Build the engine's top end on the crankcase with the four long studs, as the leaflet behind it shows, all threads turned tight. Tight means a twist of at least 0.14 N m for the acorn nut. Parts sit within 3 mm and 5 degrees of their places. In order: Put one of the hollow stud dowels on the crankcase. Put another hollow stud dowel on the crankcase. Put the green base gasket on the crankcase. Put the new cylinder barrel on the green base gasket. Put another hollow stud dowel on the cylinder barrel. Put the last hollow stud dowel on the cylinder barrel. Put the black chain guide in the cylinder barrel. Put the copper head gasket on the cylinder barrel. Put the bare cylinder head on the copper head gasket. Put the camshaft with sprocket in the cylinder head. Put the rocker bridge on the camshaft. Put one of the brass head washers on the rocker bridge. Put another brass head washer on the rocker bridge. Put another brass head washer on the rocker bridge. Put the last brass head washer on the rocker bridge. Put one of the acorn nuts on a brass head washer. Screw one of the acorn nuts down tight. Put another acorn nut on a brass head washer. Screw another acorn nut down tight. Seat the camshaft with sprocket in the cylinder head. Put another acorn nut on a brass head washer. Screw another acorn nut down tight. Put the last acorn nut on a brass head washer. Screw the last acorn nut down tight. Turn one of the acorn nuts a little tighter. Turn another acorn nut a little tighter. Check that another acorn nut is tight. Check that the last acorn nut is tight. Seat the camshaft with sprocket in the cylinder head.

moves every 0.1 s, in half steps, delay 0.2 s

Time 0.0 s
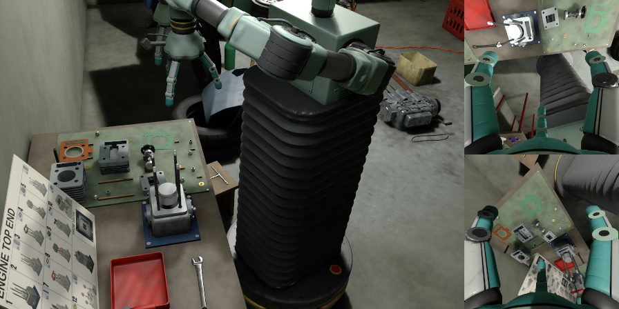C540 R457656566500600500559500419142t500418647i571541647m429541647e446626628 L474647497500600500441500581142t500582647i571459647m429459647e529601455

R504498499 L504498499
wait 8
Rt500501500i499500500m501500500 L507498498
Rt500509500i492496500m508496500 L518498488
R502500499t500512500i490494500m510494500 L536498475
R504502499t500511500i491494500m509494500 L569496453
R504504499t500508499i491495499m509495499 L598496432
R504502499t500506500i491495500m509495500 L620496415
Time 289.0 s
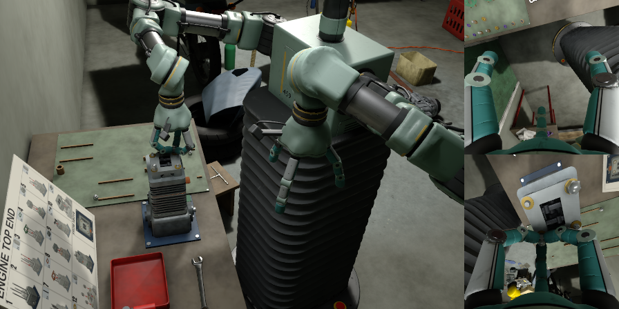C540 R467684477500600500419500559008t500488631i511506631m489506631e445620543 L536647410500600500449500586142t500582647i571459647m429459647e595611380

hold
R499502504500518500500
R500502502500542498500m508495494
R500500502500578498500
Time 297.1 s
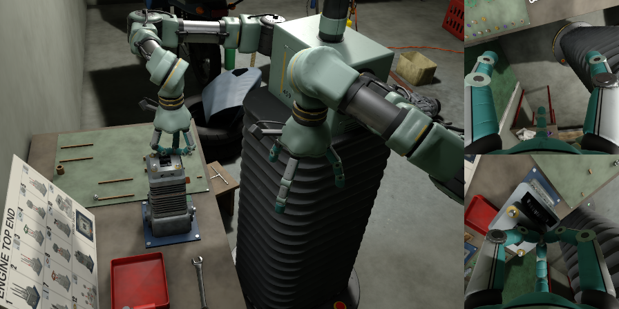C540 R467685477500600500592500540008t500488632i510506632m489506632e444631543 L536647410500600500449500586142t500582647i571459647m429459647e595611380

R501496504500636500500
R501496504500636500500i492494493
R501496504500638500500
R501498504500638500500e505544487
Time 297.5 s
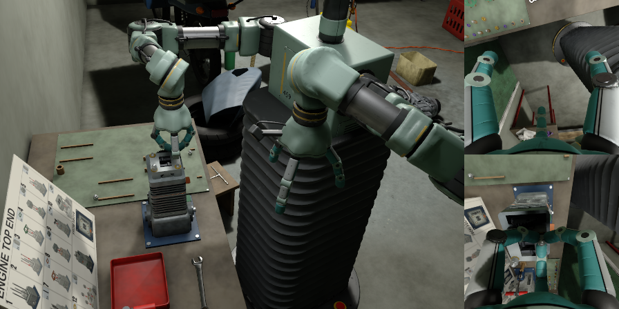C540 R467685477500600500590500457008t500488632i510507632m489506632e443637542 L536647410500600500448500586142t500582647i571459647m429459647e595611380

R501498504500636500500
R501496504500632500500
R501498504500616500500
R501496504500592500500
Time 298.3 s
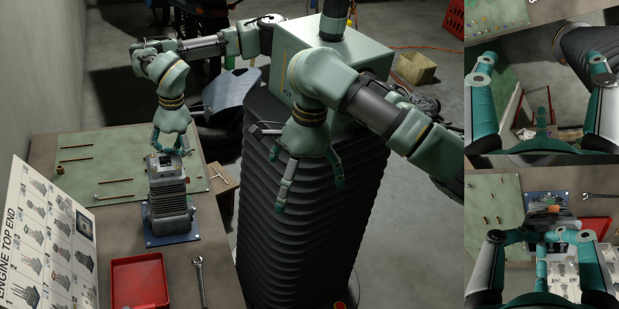C540 R467685477500600500465500406008t500488632i511506632m489506632e444649539 L536647410500600500449500586142t500582647i571459647m429459647e595610380

R500496502500496500500t500504497i494495495m507496495
R500494502500490500500t500501499i498498498m503499498
R500494502500478500500t500499500i501500500m499500500
R502492502500460500500t500498500i502501500m498501500
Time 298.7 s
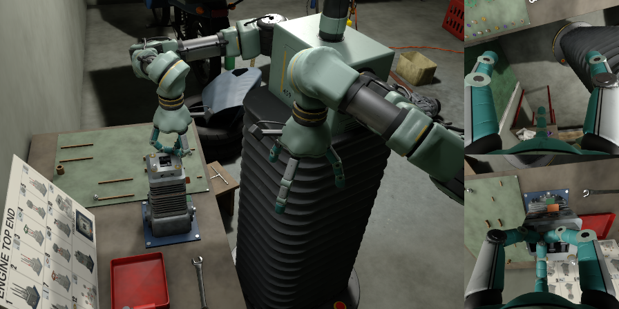C540 R467685477500600500463500407009t500488632i511506632m489506632e445650539 L536647410500600500448500586142t500582647i571459647m429459647e595610380

R502490502500426500500t500497500i503502500m497502500
R502490502500390500500t500497500m497502500
R502492502498368500500
R500494502498362500500i501501500e496466509
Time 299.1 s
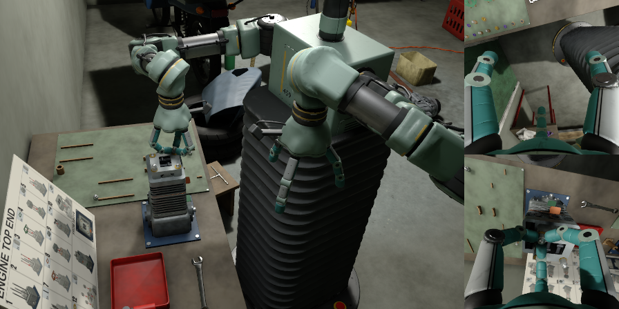C540 R467684476500600500495500400014t500485632i513508632m487507632e444647539 L536647410500600500449500586142t500582647i571459647m429459647e595610380

R502496502500360500500t500499500i501501500m499501500
R502498502500360500500t500499500
R502498502500360500500
R501498504500360500500i501500500
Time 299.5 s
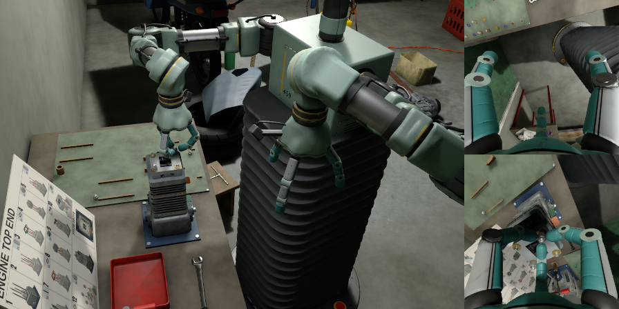C540 R467684476500600500573500432018t500483632i515509632m485509632e443640541 L536647410500600500449500586142t500582647i571459647m429459647e595611380

R501498504500360500500
R501498504500360500500
R502498502500360498500
R502496502500360498500
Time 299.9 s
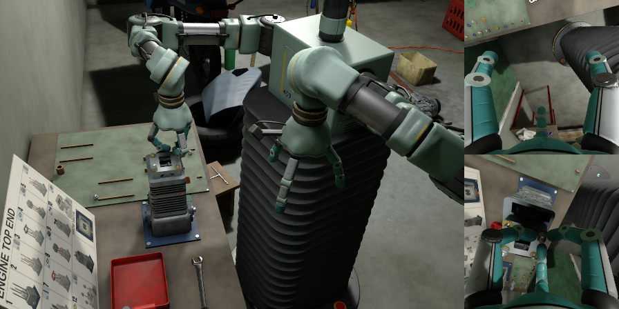C540 R467684476500600500599500513019t500483632i515509632m485509632e444632542 L536647410500600500449500586142t500582647i571459647m429459647e595611380

R502496502498360500500e504474501
R501498504498360500500
R501498504498360500500
R499498504500360500500
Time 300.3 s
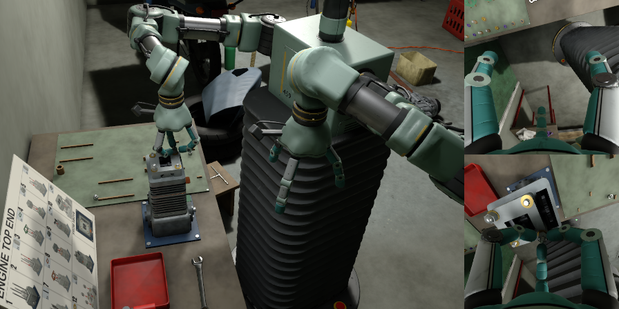C540 R467684476500600500553500585020t500483632i516509632m485509632e444626542 L536647410500600500449500586142t500582647i571459647m429459647e595611380

R499496504500360500500
R501498504500360500500
R502498502500360500500
R502498502500360500500
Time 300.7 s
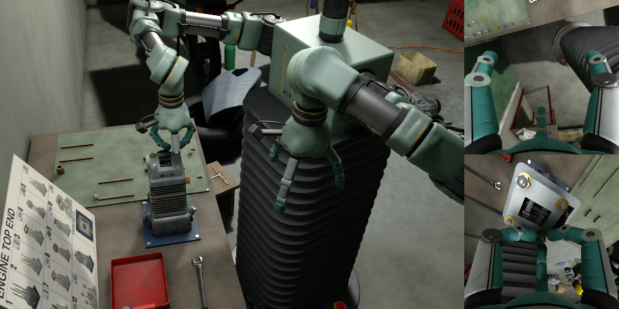C540 R467684476500600500468500595020t500483632i516509632m485509632e445621543 L536647410500600500449500586142t500582647i571459647m429459647e595611380

R502498502500360500500
R499500504498364500500
R501504504500384498500
R499506504500414498500
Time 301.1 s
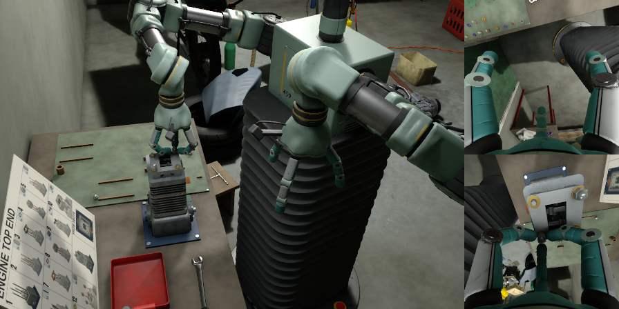C540 R467684476500600500407500536020t500483632i516509632m485509632e446616543 L536647410500600500449500586142t500582647i571459647m429459647e595611380

R502502502500450500500
hold
R502498502
hold
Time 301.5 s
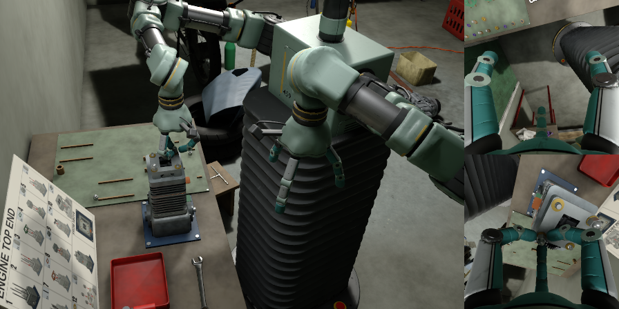C540 R467685476500600500401500487020t500483632i516509632m485509632e447614543 L536647410500600500449500586142t500582647i571459647m429459647e595611380

hold
R501498504500506500500t500505500i496498500m504497500
R501500504500514500500
R501500504500532500500i496498500
R501498504500554500500i496498500m504498500e493520503
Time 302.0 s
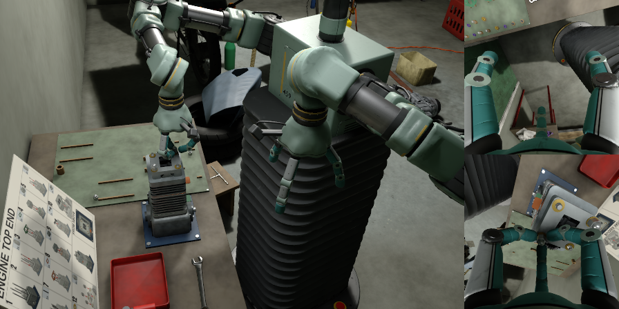C540 R467685476500600500401500488016t500485632i514508633m486508633e447614543 L536647410500600500449500586142t500582647i571459647m429459647e595611380

R499498504500586500500t500499500i496498500m500501500
R500498502500614500500t500502499i497498498m503498498
R500498502500630500500t500504497i494497495m506496495
R502498502500636502500t500506496i493497494m508495494
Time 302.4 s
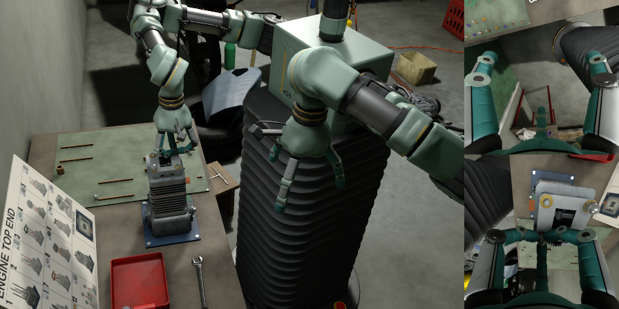C540 R467685477500600500404500527011t500486633i512506633m488507633e446617543 L536647410500600500449500586142t500582647i571459647m429459647e595611380

R502498502500636502500t500506496i492496494m508494494
R502498502500636502500t500507496i492496494m509494493
R502496502500638500500t500506496
R502496502500638500500
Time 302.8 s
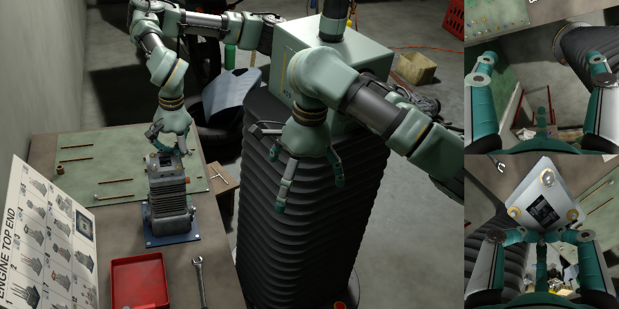C540 R467685477500600500456500590009t500487632i510506632m489506632e445621543 L536647410500600500449500586142t500582647i571459647m429459647e595611380

R502496502500638500500i493495494
R502496502500636502500
R500496502500636502500
R500496502500636502500
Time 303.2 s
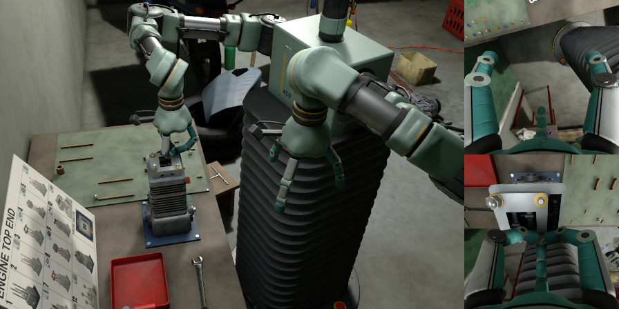C540 R467685477500600500540499592009t500488632i510506632m489506632e444625543 L536647410500600500449500586142t500582647i571459647m429459647e595611380

R500496502500636500500e497540495
R500498502500636500500
R500498502500636500500
R499496504500638500500
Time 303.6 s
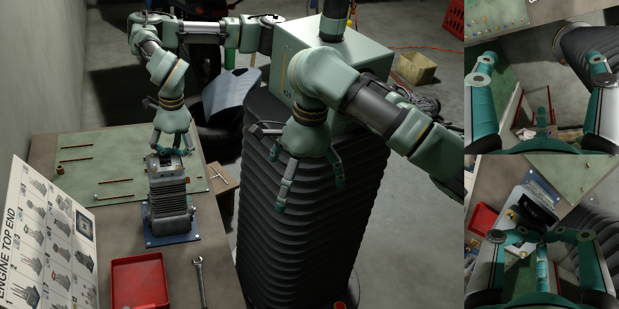C540 R467685477500600500595500530009t500488632i510506632m489506632e444631543 L536647410500600500448500586142t500582647i571459647m429459647e595611380

R499496504500638500500
R499496504500636500500
R501498504500636500500
R501496504500636500500
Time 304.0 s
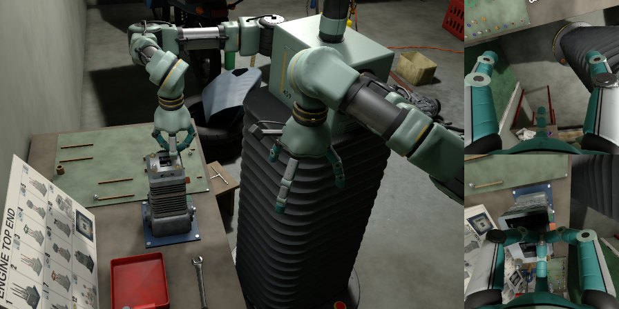C540 R467685477500600500585500447009t500488631i511506632m489506632e443638542 L536647410500600500448500586142t500582647i571459647m429459647e595611380

R501496504502636500500
R501496504502634500500e507542483
R501496504500616500500
R501496504500592500500
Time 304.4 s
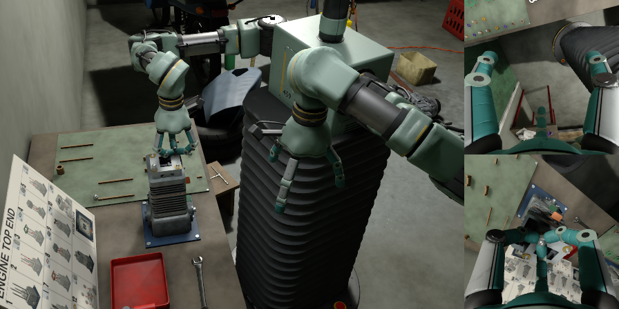C540 R467685477500600500515500401009t500488631i511506632m489506632e444644541 L536647410500600500449500586142t500582647i571459647m429459647e595611380

R501498504500556500500
Rt500505497m507494494
Ri492494494m508494494
hold
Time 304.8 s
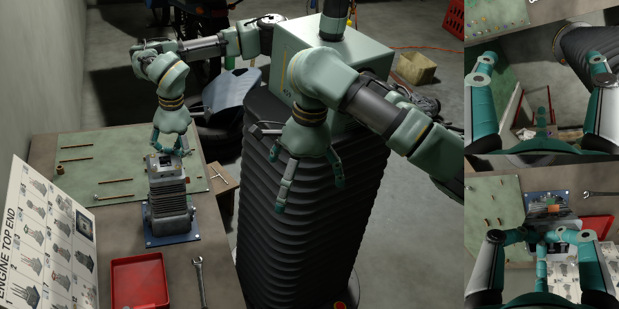C540 R467686477500600500463500407009t500488631i511506632m489506632e445650539 L536647410500600500448500586142t500582647i571459647m429459647e595610380

hold
R499496504500496500500t500503498i496497497m504497497
R500496502500490500500t500500499i499500500m501500500
R500494502500478500500t500498500i501501500m499501500
R500492502500460500500t500497500i502501500m497502500
R500492502498424500500t500497500i503502500m497502500
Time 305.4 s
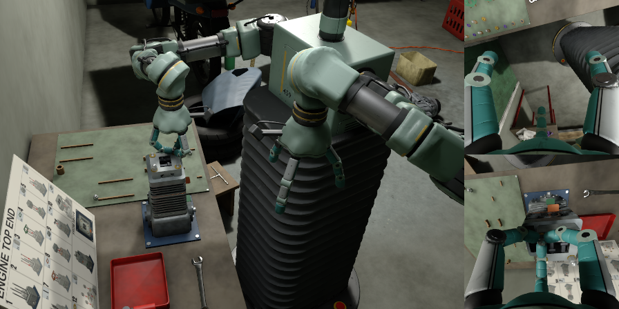C540 R467685477500600500464500407009t500487632i511506632m489506632e445650539 L536647410500600500448500586142t500582647i571459647m429459647e595610380

R502492502498390500500
R501492504498368500500i502501500m498501500
R501494504500362500500t500499500
R501496504500362500500i501500500m499501500
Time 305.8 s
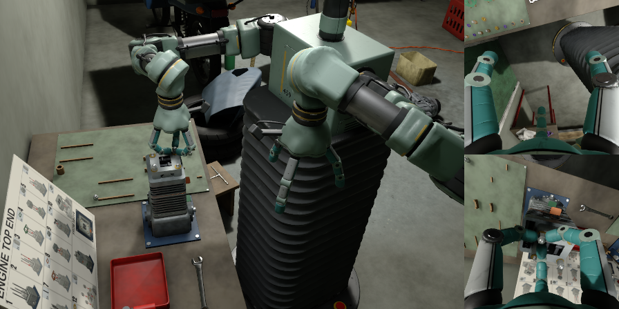C540 R467685476500600500505500400016t500484632i514508632m486508632e444646540 L536647410500600500449500586142t500582647i571459647m429459647e595610380

R502498502500360500500m499501500
R502498502500360500500t500499501
R502498502500360500500
R502496502498360500500e501470504
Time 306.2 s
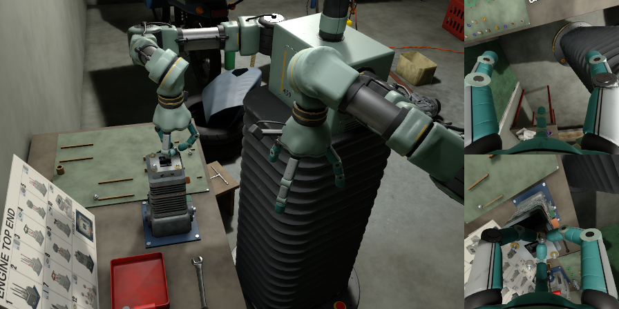C540 R467684477500600500580500440019t500483632i515509632m485509632e443638541 L536647410500600500449500586142t500582647i571459647m429459647e595610380

R502496502498360500500
R501498504500360500500
R499498504500360500500
R501498504500360500500
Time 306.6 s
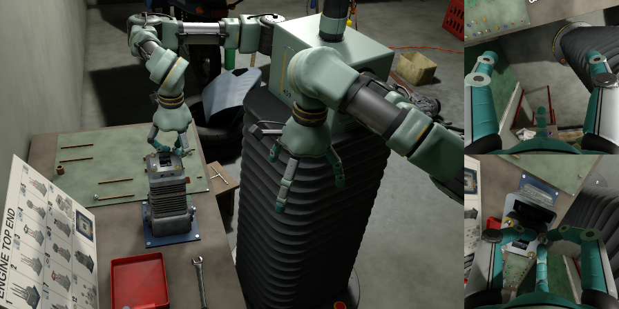C540 R467684476500600500597500524019t500482633i515509632m485509632e443631542 L536647410500600500449500586142t500582647i571459647m429459647e595611380

R502496502500360500500
R502496502500360500500
R502498502500360500500
R501498504500360498500
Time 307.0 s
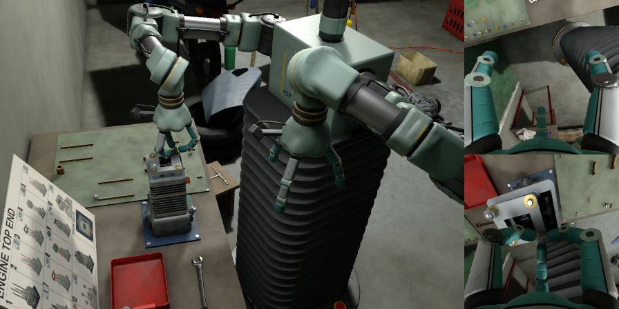C540 R467684477500600500543500590019t500482633i515509632m485509632e444625543 L536647410500600500449500586142t500582647i571459647m429459647e595611380

R501498504500360498500
R499498504498360500500e504484501
R500498502498360500500
R501500504500360500500
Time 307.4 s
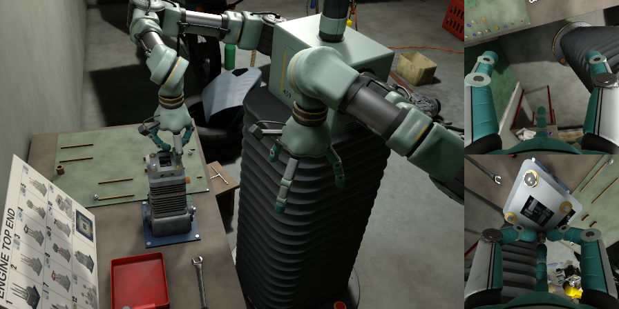C540 R467684477500600501458499591019t500482633i515509632m485509632e445619543 L536647410500600500449500586142t500582647i571459647m429459647e595611380

R501500504500364500500
R502502502500386500500
R500504502500414500500
R500502502500450500500
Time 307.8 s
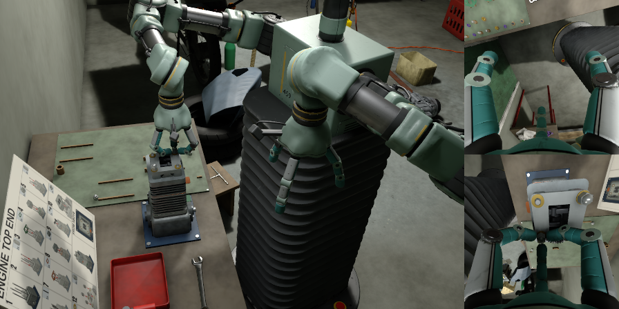C540 R467684477500600500403500526019t500482633i515509632m485509632e446616543 L536647410500600500449500586142t500582647i571459647m429459647e595611380

hold
hold
R501498504
R501498504500500500500
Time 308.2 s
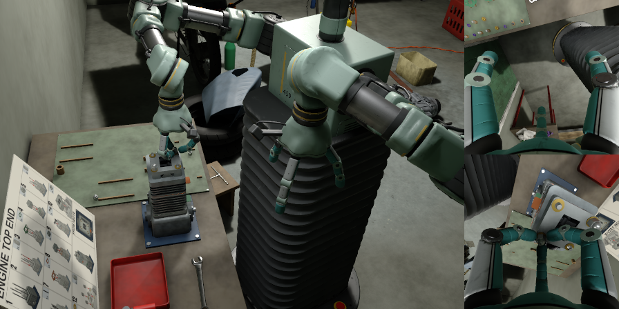C540 R467685476500600500401500486019t500482633i515509632m485509632e447615543 L536647410500600500449500586142t500582647i571459647m429459647e595611380

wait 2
R502498502500506500500t500504500i497498500m503498500
R504500503500514500500t500505500i496498500m504498500
R504500503500532500500t500505500i496498500m504498500
R501498504500554500500t500505500i496498500m504497500
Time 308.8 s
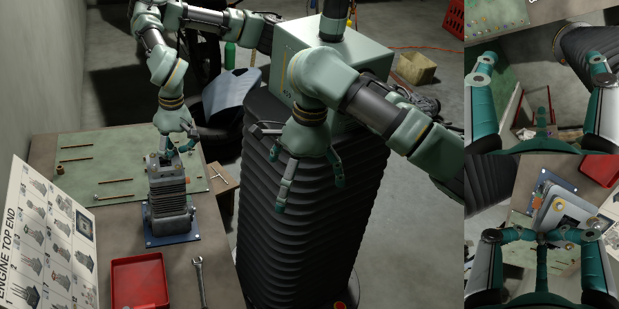C540 R467685477500600500401500487019t500483633i515508632m485509632e447615543 L536647410500600500449500586142t500582647i571459647m429459647e595611380

R501498504498586500500t500499500i499500500m504497500
R500498502498614500500t500501498i497498498m502498498
R500498502500630500500t500504496i493496495m505497495
R502498502500636500500t500508495i490494493m508495493e495528495
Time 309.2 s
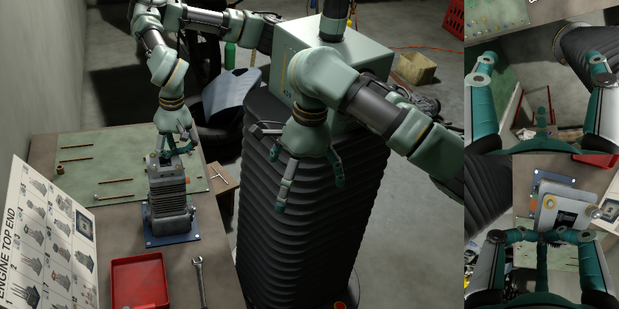C540 R467685477500600500402500518011t500487634i512507633m489507633e446616543 L536647410500600500449500586142t500582647i571459647m429459647e595611380

R502498502500636500500i491495493
R502498502500636500500
R502496502500636500500
R502496502500638502500
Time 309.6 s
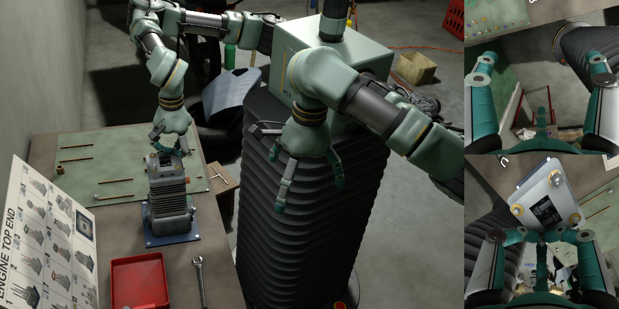C540 R467686477500600500447500585009t500488632i510506632m489506632e445621543 L536647410500600500449500586142t500582647i571459647m429459647e595611380

R502496502500638502500
R501496504500638500500e497532495
R502496502500636500500
R502496502500636500500
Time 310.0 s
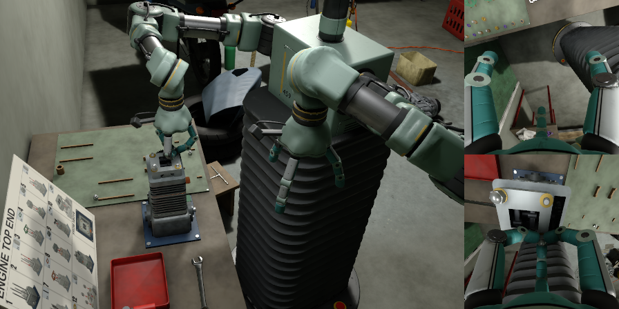C540 R467686477500600500530500595009t500488632i510506632m489506632e444625543 L536647410500600500449500586142t500582647i571459647m429459647e595611380

R502496502500636500500
R501496504500636500500e497538495
R501496504500636500500
R502496502502636500500
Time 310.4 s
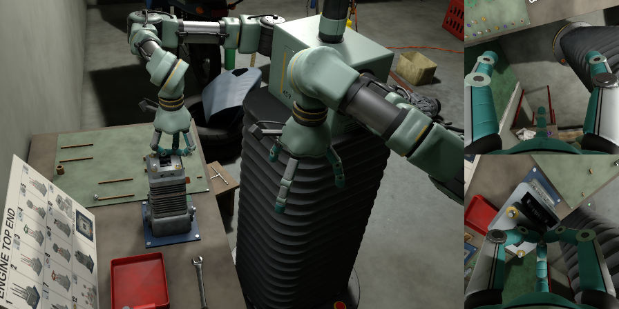C540 R467686477500600500592500540009t500488632i510506632m489506632e444631543 L536647410500600500448500586142t500582647i571459647m429459647e595611380

R502498502500638500500
R501496504500638500500
R501496504500636500500
R501496504502636500500
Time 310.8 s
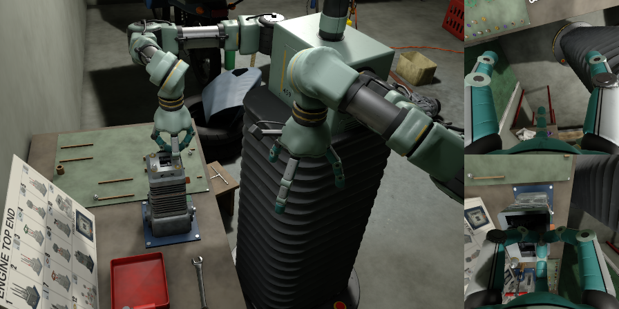C540 R467686477500600500590500456009t500488632i511506632m489506632e443638542 L536647410500600500448500586142t500582647i571459647m429459647e595610380

R502496502500636500500
R502496502500634500500e504540489
R501496504500616500500
R501496504500592500500
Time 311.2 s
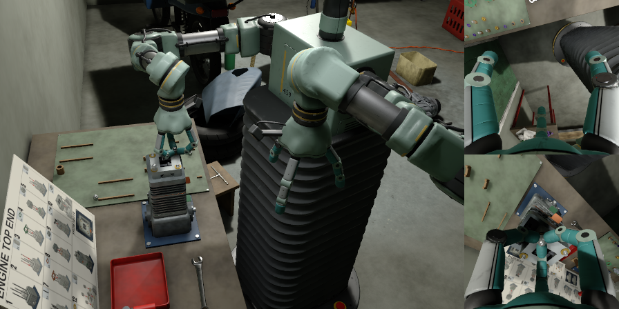C540 R467686477500600500525500403009t500488632i511506632m489506632e444644540 L536647410500600500448500586142t500582647i571459647m429459647e595610380

R501496504500556500500
hold
hold
hold
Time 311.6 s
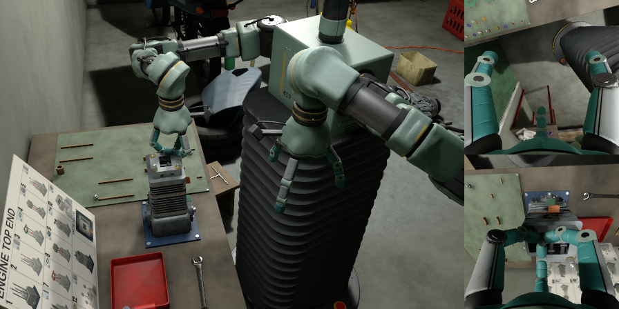C540 R467686477500600500465500406009t500488632i511506632m489506632e444650539 L536647410500600500449500586142t500582647i571459647m429459647e595611380

R500496502500496500500t500504497i493496495m506496495
R500494502500492500500t500501499i498498498m502499498
R500494502500480500500t500499500i501500500m499500500
R499492504500462500500t500498500i502501500m498501500
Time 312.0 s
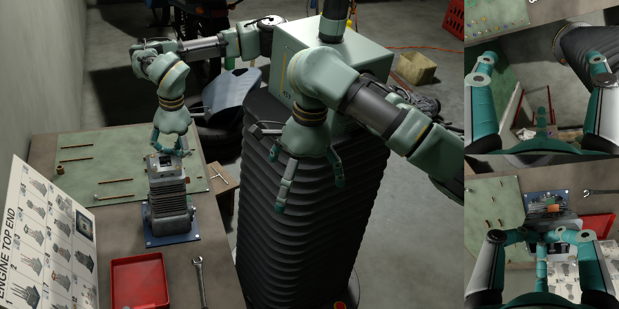C540 R467686477500600500463500407009t500488632i511506632m489506632e444650539 L536647410500600500449500586142t500582647i571459647m429459647e595611380

R499490504500424500500t500497500i503502500m497502500
R502490502500390500500t500497500m497502500
R502492502498368500500i502501500e496466509
R502496502498362500500t500498500e496466509
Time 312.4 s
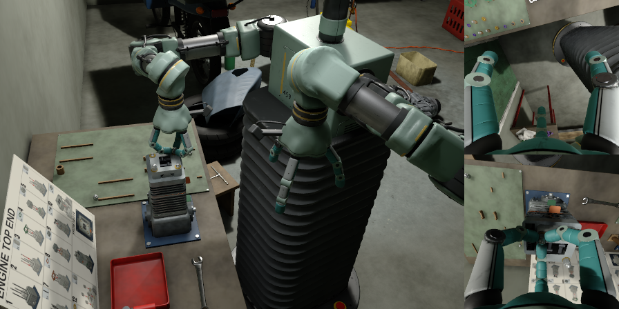C540 R467685477500600500486500401013t500486632i513507633m488507632e444647539 L536647410500600500449500586142t500582647i571459647m429459647e595611380

R502498502498360500500
R501500504500360500500
R502496502500360500500
R500496502500360500500i501501500m499500500
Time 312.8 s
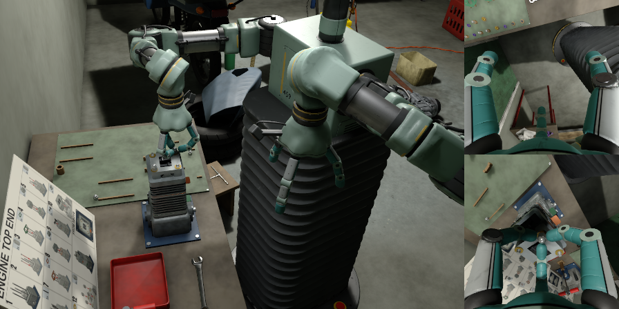C540 R467685476500600500565500424018t500483632i515508633m485509632e443640541 L536647410500600500448500586142t500582647i571459647m429459647e595611380

R502496502500360500500
R501498504500360500500e502472500
R501498504500360500500
R501498504500360500500
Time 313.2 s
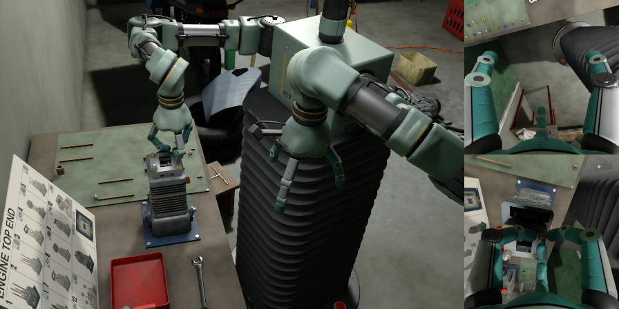C540 R467684476500600500600500502019t500483632i515509633m485509632e444632542 L536647410500600500448500586142t500582647i571459647m429459647e595611380

R501498504498360500500
R502498502498360500500
R502496502500360500500
R502498502500360500500
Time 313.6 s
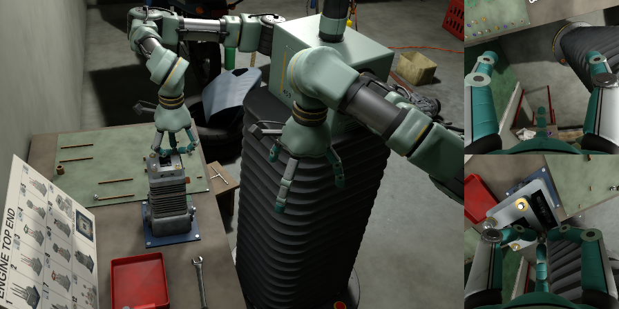C540 R467684477500600500562500579020t500482632i516509633m484509632e444627543 L536647410500600500449500586142t500582647i571459647m429459647e595611380

R501496504500360500500
R501498504500360500500
R499496504500360500500
R500498502500360500500
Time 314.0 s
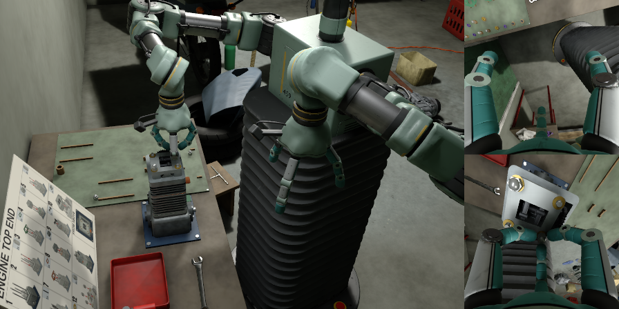C540 R467684477500600500479500598020t500482632i516509633m484509632e445621543 L536647410500600500449500586142t500582647i571459647m429459647e595611380

R500500502500360498500
R502502502500364500500
R501504504500386500500
R501504504500414500500
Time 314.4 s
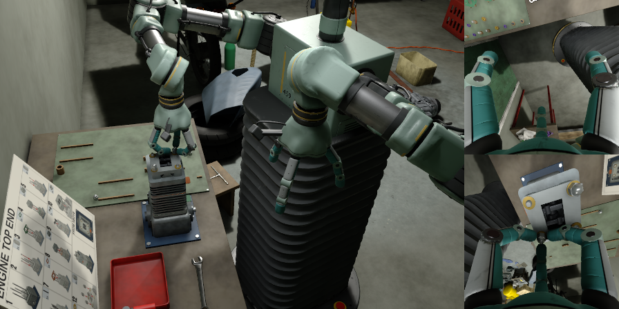C540 R467684477500600500411500546020t500482632i516509633m484509632e446617543 L536647410500600500448500586142t500582647i571459647m429459647e595611380

R502502502500450500500
hold
R502498502500494500500
hold
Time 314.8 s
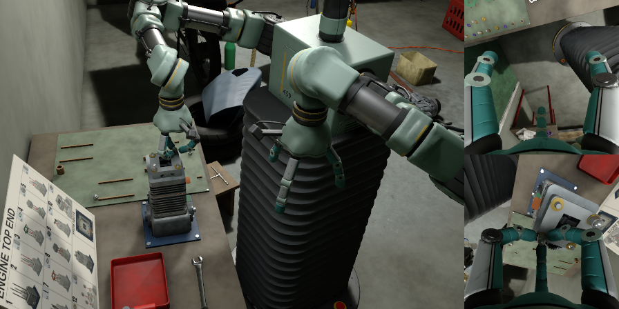C540 R467685477500600500401500488020t500482632i516509633m484509632e447614543 L536647410500600500449500586142t500582647i571459647m429459647e595611380

R499498504
hold
Rt500504500i496498500m503498500
R502498502498506500500t500505500i496497500m504498500
R502496502498514500500i496497500
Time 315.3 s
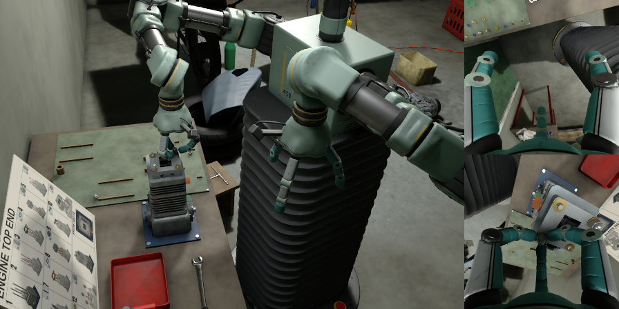C540 R467686477500600500401500486020t500483632i516509633m484509632e447614543 L536647410500600500449500586142t500582647i571459647m429459647e595611380

R502496502500534500500t500502500i496497500m504498500e496514499
R502498502500554500500t500499500i495497500m504498500
R502498502500584500500t500500499i499500499m501500500
R501498504500608500500t500503498i496498496m503498497
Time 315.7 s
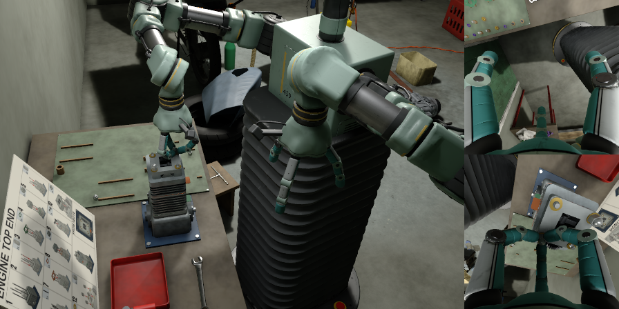C540 R467685477500600500400500499011t500486633i512506633m488507633e446615543 L536647410500600500449500586142t500582647i571459647m429459647e595611380

R501498504500622500500t500507496i493496493m507496494
R501498504500628500500t500508495i490495492m509494492
R502498502500628500500m509495493
R502496502500628500500i491495494m508495494
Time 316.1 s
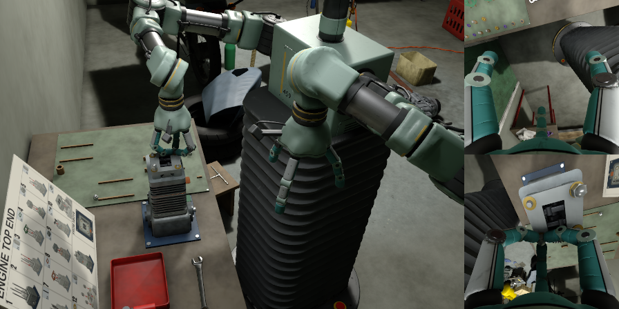C540 R467686477500600500421500561009t500487632i511506632m489506632e445619543 L536647410500600500449500586142t500582647i571459647m429459647e595611380

R502496502500628500500t500506496
R502496502500628502500
R502496502500628502500
R502496502500628502500
